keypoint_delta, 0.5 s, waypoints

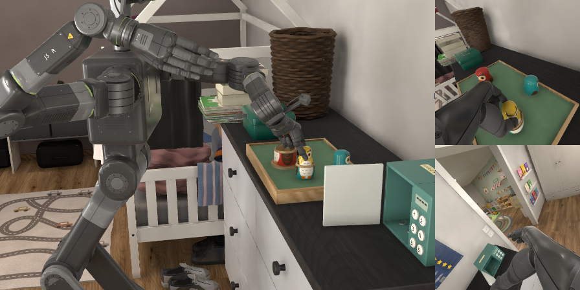R -41 184 1178, 82 38 42, 42 9 -90, 96, tips 15 -12 123, 21 106 124, 4 106 125, -13 107 122, -28 104 102. L 243 565 1614, 42 90 -8, -22 1 -98, 17, tips 18 -24 124, 15 -66 125, 6 -45 63, -11 -43 56, -22 -41 51. Camera 675, -1 31 95, 100 3 0

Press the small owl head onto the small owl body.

R499500500 L499513500504500514497500485t503458482i508541479r500500500l501500500
